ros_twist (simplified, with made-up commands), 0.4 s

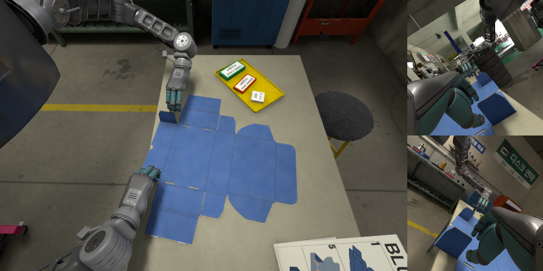R 385 -59 91, -2 43 -90, -6 90 43, 30, tips 15 24 124, 21 69 125, 4 69 125, -12 70 121. L 363 243 91, 3 -43 -90, -7 90 -44, 31, tips 15 -24 125, 21 -69 126, 4 -70 125, -12 -70 122. Base. Camera 603 -172 667, -15 48 -87, 97 26 -2

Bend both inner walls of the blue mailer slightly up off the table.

right_twist: {linear: {x: 0.127, y: -0.170, z: -0.053}, angular: {x: -0.03, y: -0.01, z: 0.00}}
right_gripper: {position: 0.030}
right_thumb: {thumb_x: 0.000, thumb_y: 0.003, thumb_z: 0.000}
right_index: {index_x: 0.000, index_y: 0.000, index_z: 0.000}
right_middle: {middle_x: 0.000, middle_y: 0.000, middle_z: 0.000}
right_ring: {ring_x: 0.000, ring_y: 0.000, ring_z: 0.000}
left_twist: {linear: {x: 0.104, y: 0.185, z: -0.052}, angular: {x: 0.02, y: -0.01, z: 0.00}}
left_gripper: {position: 0.031}
left_thumb: {thumb_x: 0.000, thumb_y: 0.000, thumb_z: 0.000}
left_index: {index_x: 0.000, index_y: 0.000, index_z: 0.000}
left_middle: {middle_x: 0.000, middle_y: 0.000, middle_z: 0.000}
left_ring: {ring_x: 0.000, ring_y: 0.000, ring_z: 0.000}
cmd_vel: {linear: {x: 0.000, y: 0.000}, angular: {z: 0.000}}
